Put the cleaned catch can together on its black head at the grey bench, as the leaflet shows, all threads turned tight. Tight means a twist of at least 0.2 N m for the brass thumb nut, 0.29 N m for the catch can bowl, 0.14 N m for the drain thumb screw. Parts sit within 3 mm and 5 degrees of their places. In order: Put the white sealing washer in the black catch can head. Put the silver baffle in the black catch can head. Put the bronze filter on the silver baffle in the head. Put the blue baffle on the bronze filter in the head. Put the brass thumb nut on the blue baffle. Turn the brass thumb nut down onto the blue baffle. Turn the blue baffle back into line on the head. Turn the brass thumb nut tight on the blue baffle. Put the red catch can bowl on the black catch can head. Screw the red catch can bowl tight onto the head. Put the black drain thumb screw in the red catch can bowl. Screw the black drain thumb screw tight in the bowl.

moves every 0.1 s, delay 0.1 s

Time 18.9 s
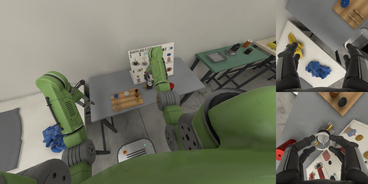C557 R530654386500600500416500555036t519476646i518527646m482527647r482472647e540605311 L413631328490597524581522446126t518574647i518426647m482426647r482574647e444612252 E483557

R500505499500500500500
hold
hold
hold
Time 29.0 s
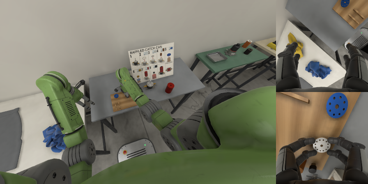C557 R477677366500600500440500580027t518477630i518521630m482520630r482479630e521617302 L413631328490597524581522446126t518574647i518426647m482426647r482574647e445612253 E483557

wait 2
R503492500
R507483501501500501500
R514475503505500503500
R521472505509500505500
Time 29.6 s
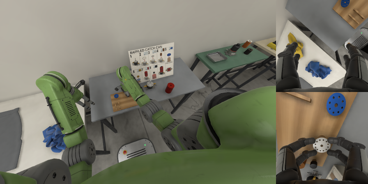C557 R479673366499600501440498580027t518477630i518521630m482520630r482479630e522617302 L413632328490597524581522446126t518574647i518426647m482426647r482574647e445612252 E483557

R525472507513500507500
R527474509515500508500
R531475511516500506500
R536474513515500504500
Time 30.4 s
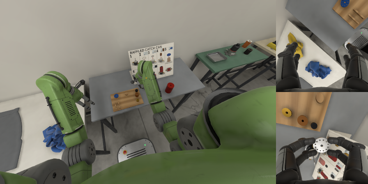C557 R507651379489595530441469575027t518477630i518521630m482520630r482479630e537621291 L413631328490597524581522446126t518574647i518426647m482426647r482574647e444612253 E483557

R537493517484500493500
R533497515484500494500
R530502513486500495500
R527508511489500497500
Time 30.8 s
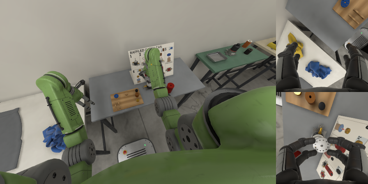C557 R523649386498600509440492579027t518477630i518521630m482520630r482479630e538610306 L413632328490597524581522446126t518574647i518426647m482426647r482574647e445612253 E483557

R518510507494500499500
R509510503498500499500
R503507500
R501503499
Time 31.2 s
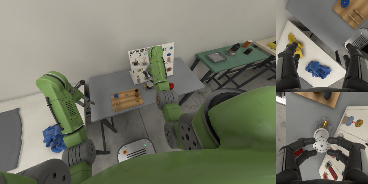C557 R530654388500600500439500580027t518477630i518521630m482520630r482479630e540606313 L413631328490597524581522446126t518574647i518426647m482426647r482574647e444612252 E483557

R500501499500500500500
hold
hold
hold
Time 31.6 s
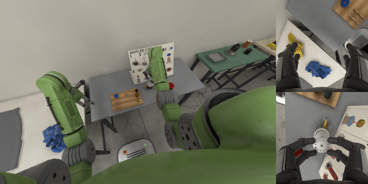C557 R530655389500600500439500580027t518477630i518521630m482520630r482479630e540607313 L413631328490597524581522446126t518574647i518426647m482426647r482574647e445612252 E483557

R500500499
R500502499
R500504499
R500503499
R500503499
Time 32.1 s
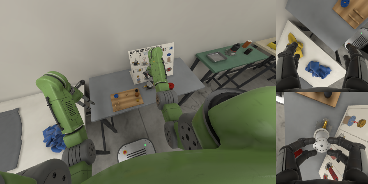C557 R530656389500600500439500580027t518477630i518521630m482520630r482479630e540607313 L413631328490597524581522446126t518574647i518426647m482426647r482574647e444612253 E483557

R500504498
R500505498
R500505499
R500505499
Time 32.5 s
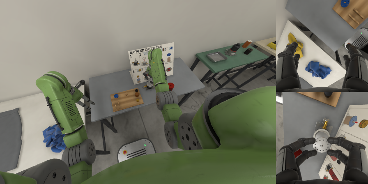C557 R530658388500600500439500580027t518477630i518521630m482520630r482479630e540608313 L413631328490597524581522446126t518574647i518426647m482426647r482574647e444612252 E483557

R500505499
R500505499
R500504499
R500504499
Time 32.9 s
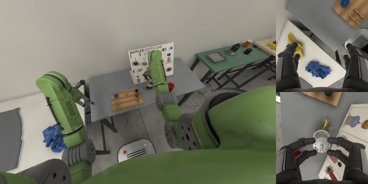C557 R530660389500600500439500580027t518477630i518521630m482520630r482479630e540610313 L413631328490597524581522446126t518574647i518426647m482426647r482574647e444612253 E483557

R500505499
R501505499
R501505499
R500505499
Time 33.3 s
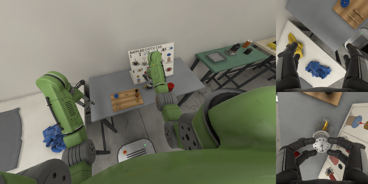C557 R530663389500600500439500580027t518477630i518521630m482520630r482479630e540611313 L413631328490597524581522446126t518574647i518426647m482426647r482574647e444612252 E483557

R500505499
R500505499
R500505499
R500504499
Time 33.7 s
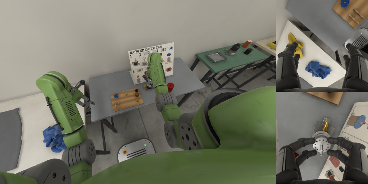C557 R530665389500600500439500580027t518477630i518521630m482520630r482479630e540612313 L413631328490597524581522446126t518574647i518426647m482426647r482574647e444612253 E483557

R500504498
R500505498
R500506499
hold
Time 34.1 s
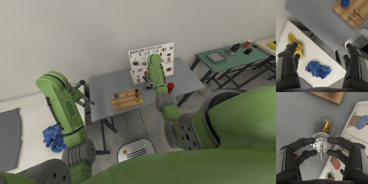C557 R530668388500600500439500580027t518477630i518521630m482520630r482479630e540613312 L413631328490597524581522446126t518574647i518426647m482426647r482574647e444612252 E483557

R500501499
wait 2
Rt500501500i500498499m500498499r500502499
Rt500499500i500499500m500499500r500500501
Ri500501500m500501500r500499500
Rt500498500i500502500m500502500r500498500
R501500499t500497500i500503500m500503500r500497500
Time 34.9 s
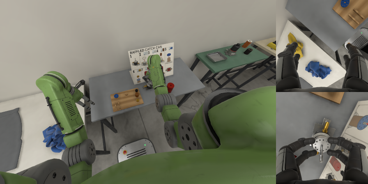C557 R530668389500600500439500580029t518477630i518522630m482521630r482478630e540613312 L413631328490597524581522446126t518574647i518426647m482426647r482574647e444612253 E483557

Rt500496500i500503500m500504500r500496500
Rt500495500i500504500m500505500r500495500
Rm500505500
R500499499t500499501m500503501r500498501
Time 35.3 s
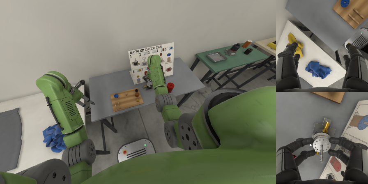C557 R530669389500600500439500580037t518472630i518525630m482525630r482474630e540613312 L413631328490597524581522446126t518574647i518426647m482426647r482574647e444612253 E483557

Ri500501501
R500494499t500501501
R500487499
R498480497502499500500t500505500i500496500m500496500r500504500
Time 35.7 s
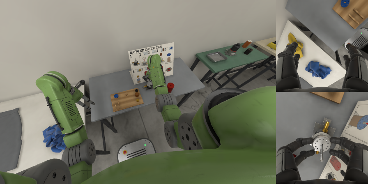C557 R530667389500600500439500580039t518472631i518527631m482527630r482473630e540613312 L413631328490597524581522446126t518574647i518426647m482426647r482574647e444612252 E483557

R494477494505496500500t500504499i500497499m500497499r500503499
R490480491509493501500t500502500i500498500m500498500r500502500
R486486488513491502500i500499500m500499500r500501500
R482492485515488502500t500501499i500496499m500496499r500504499
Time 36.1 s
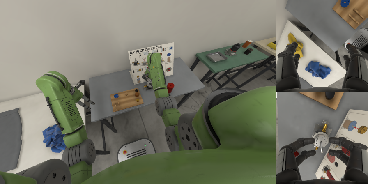C557 R527659386499600510434492575033t518476630i518524630m482524630r482475630e540613307 L413631328490597524581522446126t518574647i518426647m482426647r482574647e444612252 E483557

R480496483516485501500t500499500i500499500m500499500r500501500
R475498479515478499500t500502499i500496499m500496499r500504499
R468501472511467495500t500501501i500501501m500501501r500500501
R466504469504463493500t500502500i500497500m500498500r500502500
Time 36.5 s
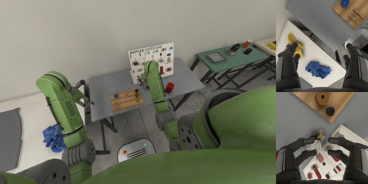C557 R517657379493595530416478550030t518476630i518522630m482522630r482478630e540622291 L413631328490597524581522446126t518574647i518426647m482426647r482574647e444612253 E483557

R470507472494468491500i500502501m500501501r500499501
R476509477487476491500
R480510481484483492500
R484511484485488494500i500501500m500501500
